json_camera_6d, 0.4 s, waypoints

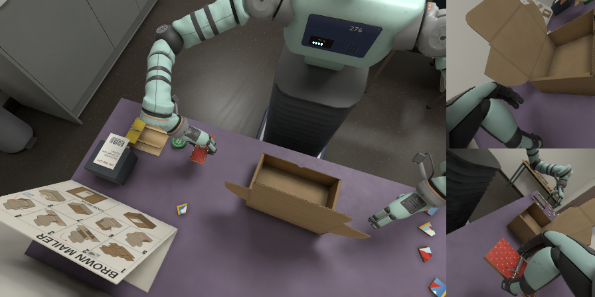R -63 -5 810, 5 40 91, 93 31 -19, 41, tips 13 11 104, 17 64 105, 3 65 105. L 419 172 688, -1 45 89, 84 -48 25, 59, tips 12 -3 104, 18 -75 105, 4 -75 105. Base. Camera 850, -6 -41 -91
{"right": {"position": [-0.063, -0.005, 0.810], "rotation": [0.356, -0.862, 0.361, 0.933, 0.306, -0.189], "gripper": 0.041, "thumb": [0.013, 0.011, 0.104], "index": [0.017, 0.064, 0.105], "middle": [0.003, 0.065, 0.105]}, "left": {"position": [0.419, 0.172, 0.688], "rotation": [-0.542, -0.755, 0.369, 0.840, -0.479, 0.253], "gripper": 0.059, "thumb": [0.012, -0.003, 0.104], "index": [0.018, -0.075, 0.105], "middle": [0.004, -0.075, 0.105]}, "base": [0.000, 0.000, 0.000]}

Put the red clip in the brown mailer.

{"right": {"position": [0.073, 0.049, 0.776], "rotation": [0.388, -0.848, 0.361, 0.920, 0.334, -0.205], "gripper": 0.027, "thumb": [0.014, 0.026, 0.102], "index": [0.017, 0.055, 0.104], "middle": [0.004, 0.060, 0.104]}, "left": {"position": [0.419, 0.172, 0.688], "rotation": [-0.542, -0.756, 0.368, 0.841, -0.479, 0.254], "gripper": 0.058, "thumb": [0.012, -0.004, 0.104], "index": [0.018, -0.074, 0.105], "middle": [0.004, -0.074, 0.105]}, "base": [0.000, 0.000, 0.000]}
